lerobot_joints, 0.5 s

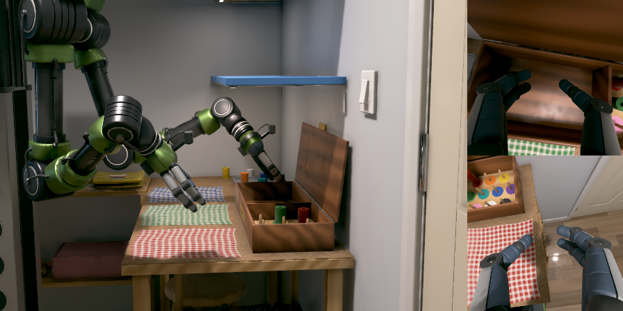R joints 49 -13 136 61 -115 63, 394 -359 145, 61 -4 -79, -8 -100 -1, 38, tips 0 -29 146, 12 27 146, -12 27 147. L joints -11 9 108 32 -75 95, 629 82 115, 59 4 -81, 7 -100 1, 44, tips 0 31 145, 12 -30 147, -12 -30 147. Torso joints 578. Base. Camera 383 -1587 410, 7 99 -14, 100 -8 -1
{"right_j1.pos": 49.4, "right_j2.pos": -12.8, "right_j3.pos": 135.8, "right_j4.pos": 61.1, "right_j5.pos": -115.4, "right_j6.pos": 63.2, "right_grip.pos": 30, "right_thumb_x.pos": 0.0, "right_thumb_y.pos": -28.6, "right_thumb_z.pos": 145.8, "right_index_x.pos": 11.5, "right_index_y.pos": 26.6, "right_index_z.pos": 146.4, "right_middle_x.pos": -11.5, "right_middle_y.pos": 27.0, "right_middle_z.pos": 146.9, "left_j1.pos": -10.6, "left_j2.pos": 8.9, "left_j3.pos": 107.8, "left_j4.pos": 32.0, "left_j5.pos": -74.9, "left_j6.pos": 94.8, "left_grip.pos": 35, "left_thumb_x.pos": 0.0, "left_thumb_y.pos": 31.1, "left_thumb_z.pos": 145.5, "left_index_x.pos": 11.5, "left_index_y.pos": -30.1, "left_index_z.pos": 146.8, "left_middle_x.pos": -11.5, "left_middle_y.pos": -30.1, "left_middle_z.pos": 146.9, "t1.pos": 578.3, "forward.pos": 0.0, "left.pos": 0.0, "turn_left.pos": 0.0}

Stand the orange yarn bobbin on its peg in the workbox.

{"right_j1.pos": 49.4, "right_j2.pos": -12.8, "right_j3.pos": 135.8, "right_j4.pos": 61.1, "right_j5.pos": -115.4, "right_j6.pos": 63.2, "right_grip.pos": 30, "right_thumb_x.pos": 0.0, "right_thumb_y.pos": -28.6, "right_thumb_z.pos": 145.8, "right_index_x.pos": 11.5, "right_index_y.pos": 27.2, "right_index_z.pos": 146.3, "right_middle_x.pos": -11.5, "right_middle_y.pos": 27.5, "right_middle_z.pos": 146.9, "left_j1.pos": 6.1, "left_j2.pos": 5.6, "left_j3.pos": 112.0, "left_j4.pos": 41.4, "left_j5.pos": -84.5, "left_j6.pos": 83.5, "left_grip.pos": 35, "left_thumb_x.pos": 0.0, "left_thumb_y.pos": 31.2, "left_thumb_z.pos": 145.4, "left_index_x.pos": 11.5, "left_index_y.pos": -30.2, "left_index_z.pos": 146.7, "left_middle_x.pos": -11.5, "left_middle_y.pos": -29.5, "left_middle_z.pos": 146.8, "t1.pos": 578.3, "forward.pos": 0.0, "left.pos": 0.1, "turn_left.pos": 0.0}
